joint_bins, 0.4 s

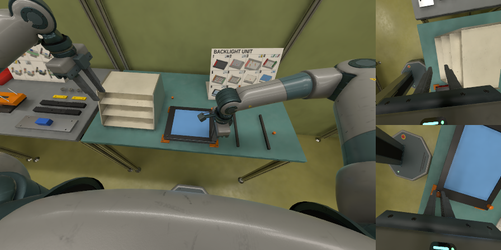R joints 87 30 -106 130 -104 78 3, 426 -95 72, 0 0 -100, 99 16 0, 14. L joints 74 70 -55 119 95 -110 -41, 477 419 267, -1 0 -100, 100 0 -1, 40. Torso joints 776. Base. Head 6 57. Camera 125 8 637, 54 5 -84, 10 -100 0

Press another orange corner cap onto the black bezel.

125 127 126 126 124 127 129 16 128 128 128 128 128 128 128 79 128 128 128 128 128 128
